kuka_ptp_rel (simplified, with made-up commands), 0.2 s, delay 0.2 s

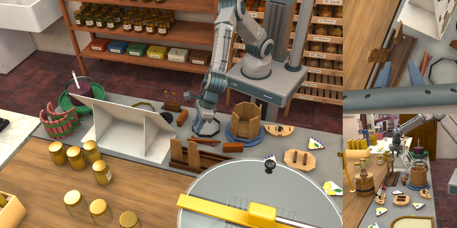R joints 11 36 30 87 -42 55 80, 670 39 202, 25 -23 -94, -70 -72 -1, 32. Torso joints 571. Base. Camera 1406 584 1127, -54 -50 -68, -62 78 -8

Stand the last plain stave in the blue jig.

PTP_REL {A1 -1.19, A2 5.18, A3 -2.68, A4 -8.36, A5 1.14, A6 4.04, A7 3.73}
